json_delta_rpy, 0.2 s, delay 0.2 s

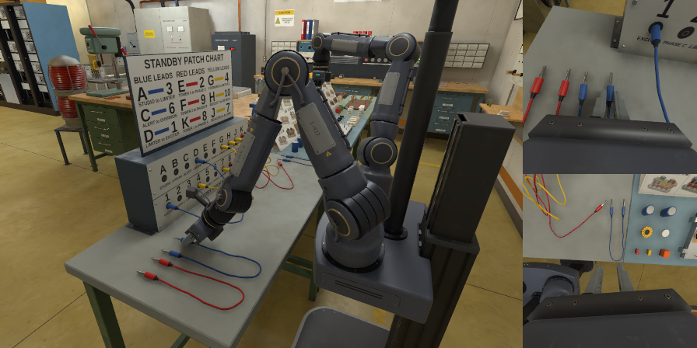R 341 -421 311, 0 0 -100, 14 -99 0, 25. L 490 291 23, 67 5 -74, 7 -100 -1, 12. Base. Camera 19 797 544, 39 -81 -43, -90 -44 1

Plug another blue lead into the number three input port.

{"right": {"position": {"x": 0.4, "y": 0.3, "z": 0.0}}, "left": {"position": {"x": -3.1, "y": -0.4, "z": 13.0}, "rotation": {"roll": -0.1, "pitch": 2.4, "yaw": 0.0}, "grip": 0.00}}
